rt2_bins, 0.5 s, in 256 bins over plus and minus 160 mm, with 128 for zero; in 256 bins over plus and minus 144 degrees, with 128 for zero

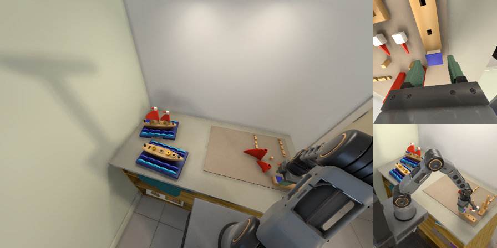R 411 -236 877, 0 0 -100, -100 -1 0, 53. Base. Camera 18 189 1556, 67 19 -71, 27 -96 0

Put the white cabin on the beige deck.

0 129 128 104 128 128 128 112 128 128 128
